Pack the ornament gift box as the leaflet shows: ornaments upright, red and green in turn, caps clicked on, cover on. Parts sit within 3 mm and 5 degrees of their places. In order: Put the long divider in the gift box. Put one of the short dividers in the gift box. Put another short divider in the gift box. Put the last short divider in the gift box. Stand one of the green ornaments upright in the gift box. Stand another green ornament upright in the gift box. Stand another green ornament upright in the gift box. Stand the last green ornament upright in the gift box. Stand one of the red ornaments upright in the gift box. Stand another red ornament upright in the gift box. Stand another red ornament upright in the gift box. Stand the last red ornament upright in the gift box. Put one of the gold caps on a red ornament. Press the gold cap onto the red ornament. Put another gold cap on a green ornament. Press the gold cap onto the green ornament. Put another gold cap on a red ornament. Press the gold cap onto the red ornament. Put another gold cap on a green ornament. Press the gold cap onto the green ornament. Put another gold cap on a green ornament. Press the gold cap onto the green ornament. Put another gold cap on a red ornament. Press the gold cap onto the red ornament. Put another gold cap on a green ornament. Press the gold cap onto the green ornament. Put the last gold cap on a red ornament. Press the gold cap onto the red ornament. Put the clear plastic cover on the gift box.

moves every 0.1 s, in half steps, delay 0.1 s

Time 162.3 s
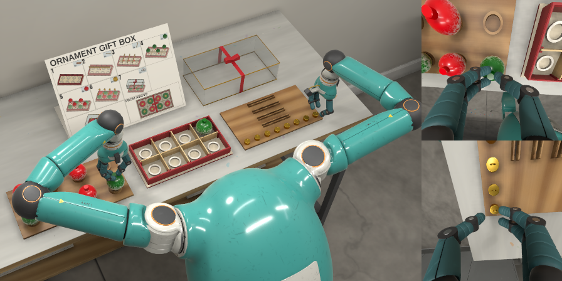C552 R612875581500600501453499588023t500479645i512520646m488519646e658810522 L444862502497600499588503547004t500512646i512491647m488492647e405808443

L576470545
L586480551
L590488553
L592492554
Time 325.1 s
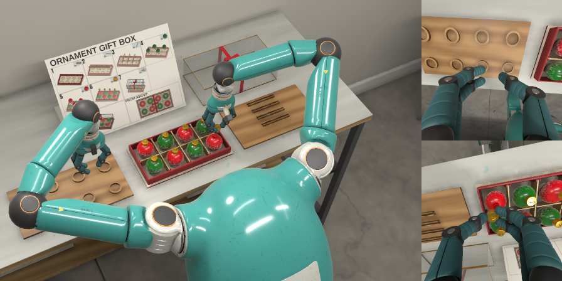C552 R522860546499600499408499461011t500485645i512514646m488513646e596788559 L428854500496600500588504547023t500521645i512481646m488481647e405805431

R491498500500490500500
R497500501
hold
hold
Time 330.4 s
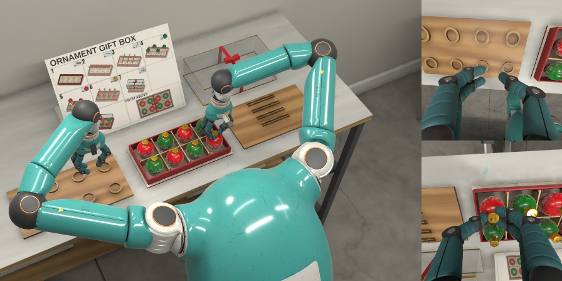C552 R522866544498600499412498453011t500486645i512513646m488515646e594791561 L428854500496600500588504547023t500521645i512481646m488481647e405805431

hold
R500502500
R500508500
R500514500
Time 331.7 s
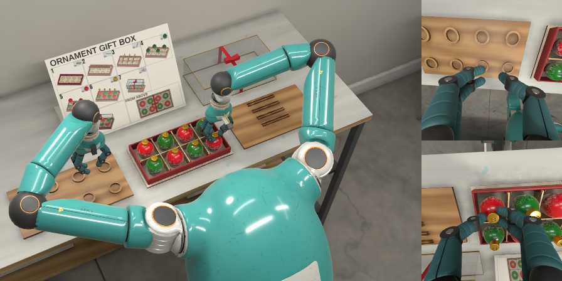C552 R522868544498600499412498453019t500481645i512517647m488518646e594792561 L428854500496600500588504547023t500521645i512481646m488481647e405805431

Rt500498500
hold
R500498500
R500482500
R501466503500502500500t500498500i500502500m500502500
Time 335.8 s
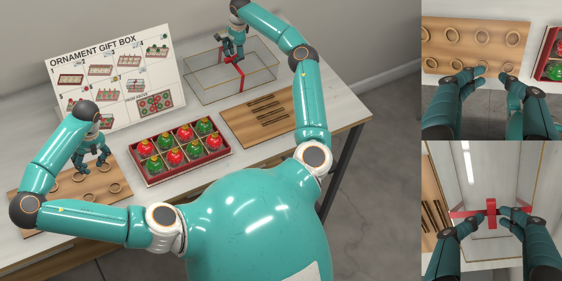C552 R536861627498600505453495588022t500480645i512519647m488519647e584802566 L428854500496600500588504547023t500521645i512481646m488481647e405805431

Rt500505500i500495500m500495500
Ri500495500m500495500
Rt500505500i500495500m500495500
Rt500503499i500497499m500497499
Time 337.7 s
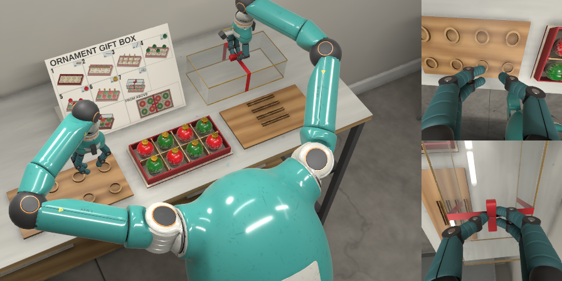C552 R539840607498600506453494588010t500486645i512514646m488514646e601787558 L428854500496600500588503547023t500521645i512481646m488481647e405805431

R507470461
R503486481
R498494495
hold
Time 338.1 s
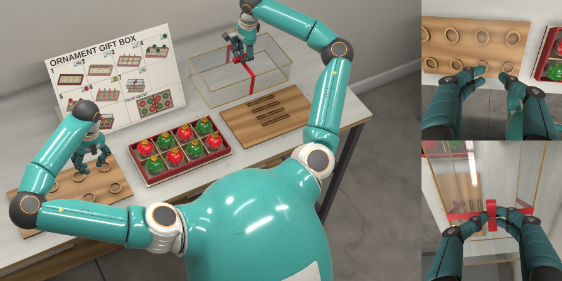C552 R541835600498600505453494588010t500486645i512514646m488514646e604786556 L428854500496600500588504547023t500521645i512481646m488481647e405805431

hold
R490498485e496490495
R476496469
R457494445
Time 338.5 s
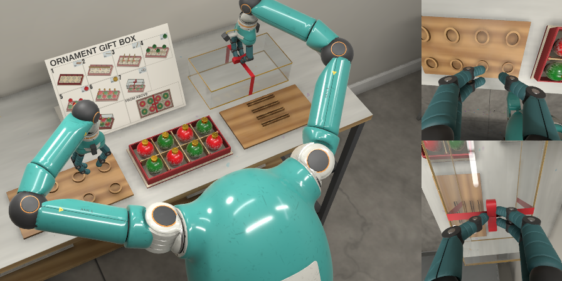C552 R539835598498600505453495588010t500486645i512514646m488514646e604784556 L428854500496600500588504547023t500521645i512481646m488481647e405805431

R441494428
R436494420
R435494418
R434494415
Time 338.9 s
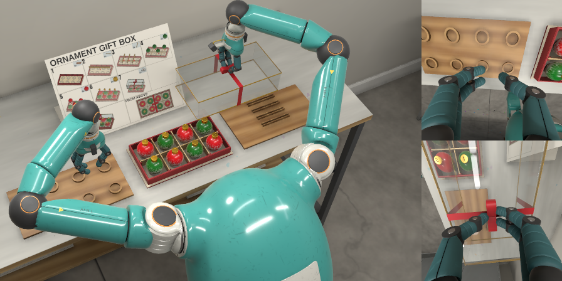C552 R527834583498600505453494588010t500486645i512514646m488514646e598781555 L428854500496600500588504547023t500521645i512481646m488481647e405805431

R433494414
R433496417
R433496417e445492498
R435498418e441500500
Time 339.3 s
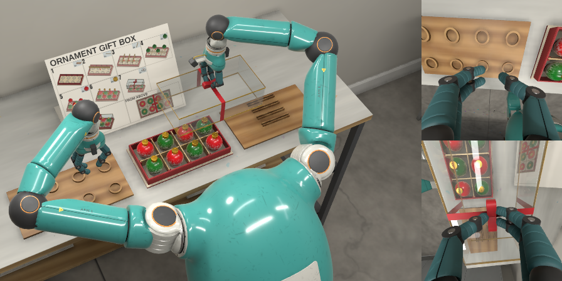C552 R512833564498600505453494588010t500486645i512514646m488514646e587778554 L428854500496600500588504547023t500521645i512481646m488481647e405805431

R435500418e438494494
R435504418e433488485
R438508421e436486479
R453522439
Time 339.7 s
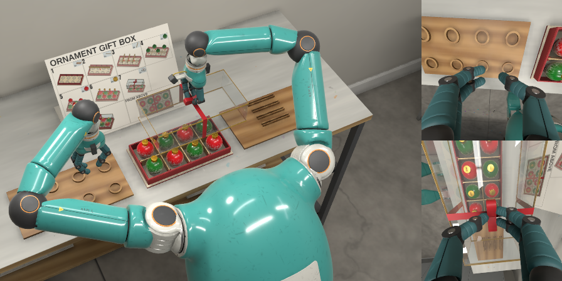C552 R500833549498600505453494588010t500486645i512514646m488514646e576777552 L428854500496600500588504547023t500521645i512481646m488481647e405805431

R469532461
R486548483
R496558495
R500552500
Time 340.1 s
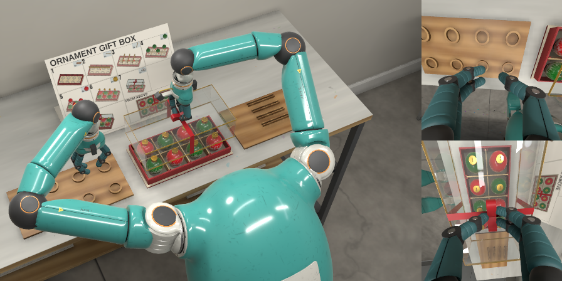C552 R493843539498600505453494588010t500486645i512514646m488514646e567779552 L428854500496600500588504547023t500521645i512481646m488481647e405805431

R500540500
R500520500
hold
hold
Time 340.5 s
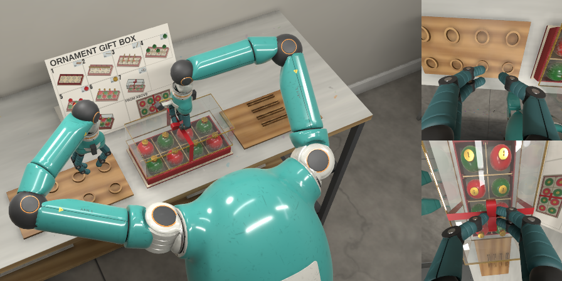C552 R493850539498600505453495588010t500486645i512514646m488514646e566781553 L428854500496600500588504547023t500521645i512481646m488481647e405805431

hold
hold
R500504500502500501500
R503508499
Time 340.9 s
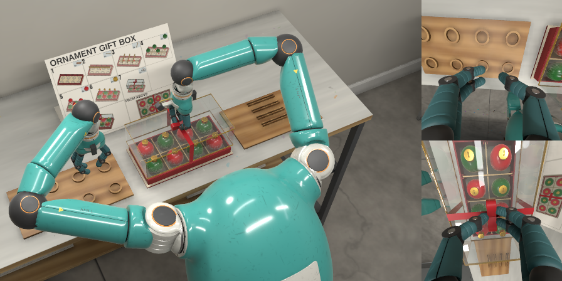C552 R493850539498600505453494588010t500486645i512514646m488514646e566781553 L428854500496600500588504547023t500521645i512481646m488481647e405805431

R503512499e501498498
R501512498
R501510498
R500510500
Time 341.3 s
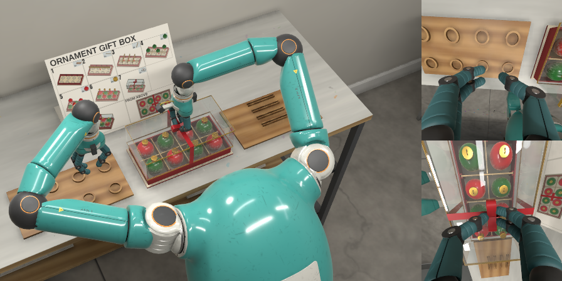C552 R493853539498600506453494588010t500486645i512514646m488514646e566781553 L428854500496600500588504547023t500521645i512481646m488481647e405805431

R500510500
R500508500
hold
hold
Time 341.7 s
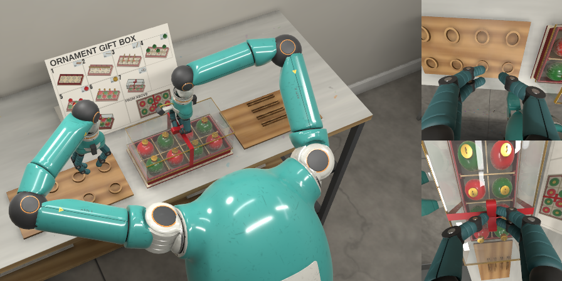C552 R493855539498600506453494588010t500486645i512514646m488514646e566783554 L428854500496600500588504547023t500521645i512481646m488481647e405805431

hold
R500506500
R501516498
R501520498
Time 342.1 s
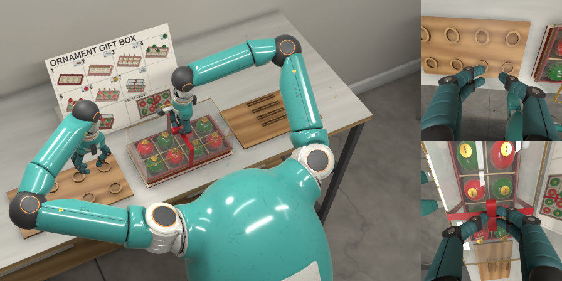C552 R493856539498600506453494588010t500486645i512514646m488514646e566783554 L428854500496600500588504547023t500521645i512481646m488481647e405805431

R500518500
R500514500
R500510500
hold
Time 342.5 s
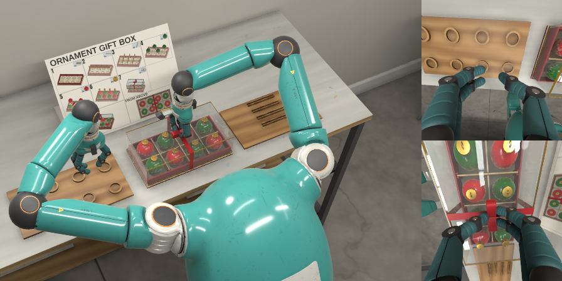C552 R493860539498600506453494588010t500486645i512514646m488514646e565785555 L428854500496600500588504547023t500521645i512481646m488481647e405805431

hold
R500502500t500509497i500493498m500493498
Rt500499500i500499500m500499500
Rt500498500i500501500m500501500
Rt500497500i500503500m500503500
Rt500496500i500504500m500504500
Rt500493501i500507500m500507500
Rt500491501
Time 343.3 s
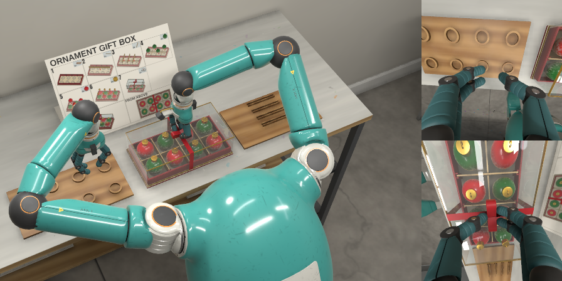C552 R493860539497600506453494588015t500484644i512517647m488517647e565785555 L428854500496600500588504547023t500521645i512481646m488481647e405805431

Rt500491501
Rt500491501
Rt500492501
R500494500
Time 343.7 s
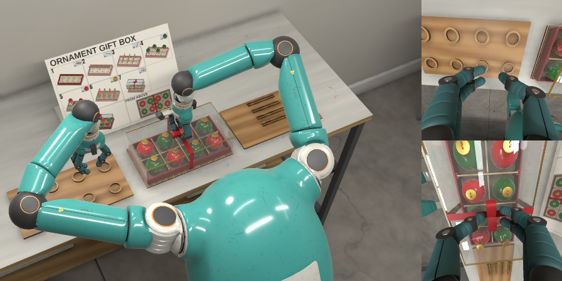C552 R493860539497600506453494588028t500477644i512522647m488522647e565785555 L428854500496600500588504547023t500521645i512481646m488481647e405805431

R501476498t500494502
R510456503t500500501
R529440509t500504500e538472493
R551434516e559470495
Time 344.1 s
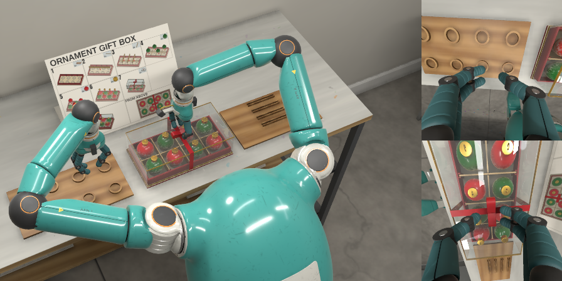C552 R494854539497600506453494588033t500472646i512522647m488522647e569781554 L428854500496600500588503547023t500521645i512481646m488481647e405805431

R570432522e578476499
R579436526498500499500t500502500
R583440527e585506507
R572450523e571512507
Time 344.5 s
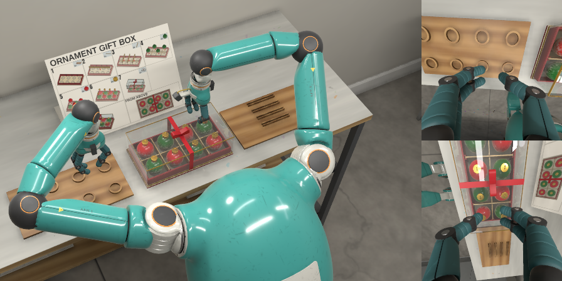C552 R509839544497600505453494588029t500476646i512522647m488522647e588779555 L428854500496600500588503547023t500521645i512481646m488481647e405805431

R552466517499500497500e552506501
R531480510
hold
hold
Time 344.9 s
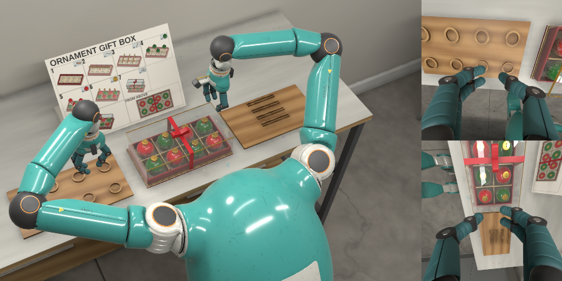C552 R519833547498600505453495588029t500476646i512522647m488522647e595780555 L428854500496600500588504547023t500521645i512481646m488481647e405805431

hold
hold
hold
hold
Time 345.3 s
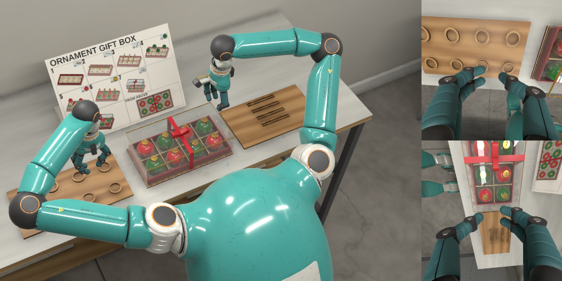C552 R519833547498600505453495588029t500476646i512522647m488522647e595780554 L428854500496600500588504547023t500521645i512481646m488481647e405805431

hold
hold
hold
hold
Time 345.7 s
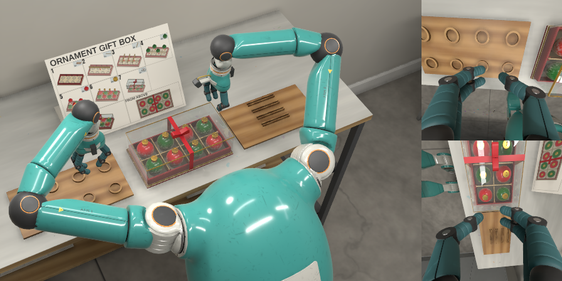C552 R519833547498600505453495588029t500476646i512522647m488522647e595780554 L428854500496600500588504547023t500521645i512481646m488481647e405805431

hold
hold
hold
hold
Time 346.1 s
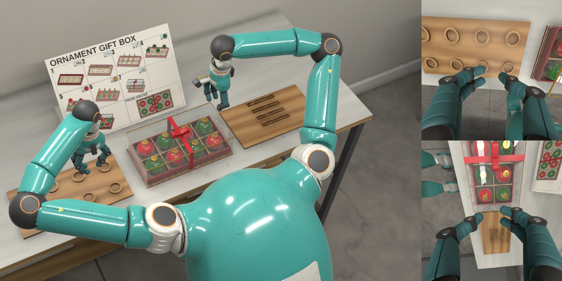C552 R519833547498600505453495588029t500476646i512522647m488522647e595780554 L428854500496600500588504547023t500521645i512481646m488481647e405805431

done
